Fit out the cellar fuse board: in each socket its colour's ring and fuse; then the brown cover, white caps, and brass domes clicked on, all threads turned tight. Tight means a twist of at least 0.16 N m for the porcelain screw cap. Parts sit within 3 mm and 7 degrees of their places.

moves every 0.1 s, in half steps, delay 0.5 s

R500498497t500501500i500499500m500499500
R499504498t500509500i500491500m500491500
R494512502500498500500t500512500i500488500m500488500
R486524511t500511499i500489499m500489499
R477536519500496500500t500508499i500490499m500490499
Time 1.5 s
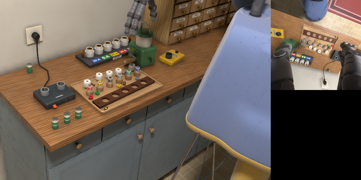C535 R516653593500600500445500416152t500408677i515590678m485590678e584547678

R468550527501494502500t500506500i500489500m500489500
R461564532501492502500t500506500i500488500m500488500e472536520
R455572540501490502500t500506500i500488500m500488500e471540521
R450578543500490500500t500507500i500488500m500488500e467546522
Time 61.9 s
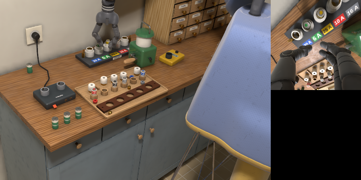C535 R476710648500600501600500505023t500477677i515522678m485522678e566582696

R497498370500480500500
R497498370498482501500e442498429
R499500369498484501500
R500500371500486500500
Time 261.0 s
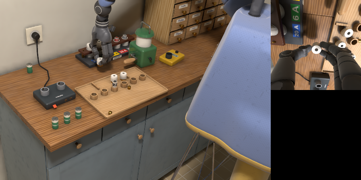C535 R472716625499600500573500431024t500475676i515522678m485523678e552573678

R510496575501410502500e521466485
R510494575501410502500e518472488
R510496575501414502500e515482493
R509498570500418500500
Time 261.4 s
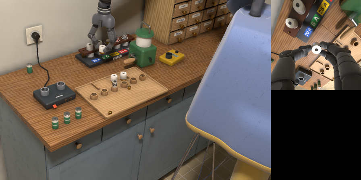C535 R473706637500600500598500479024t500476676i515522678m485522678e561563677

R509498568502420499500e512500508
R508498563503418500500e514514527
R508498561501416502500e518522537
R509498555501422502500e518532547
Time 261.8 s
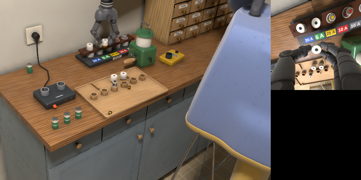C535 R475706653500600500590500543024t500476676i515522678m485522678e567556675

R507502543503430500500e517544556
R504508527503450500500e509548552
R503516513502472499500e499542537
R501514502500488500500e495532525
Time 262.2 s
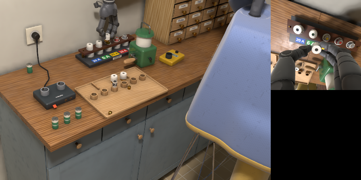C535 R476706668500600500551500586024t500476676i515522678m485522678e570555676

R500510497e497528521
R499502496e497520515
Re495514507
hold
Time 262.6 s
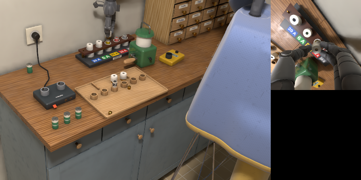C535 R478707678500600500504500600024t500476676i515522678m485522678e575562687

hold
hold
hold
hold
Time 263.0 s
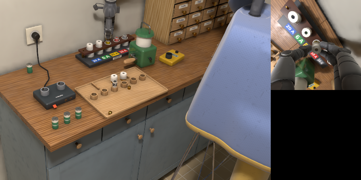C535 R478710678500600500498500600024t500476676i515522678m485522678e575566691

R502498499
R500502497e496516511
R500506497e497526518
R500508497e497530521
R500506500e498530520
R500506497e497528518
R500506497e497530518
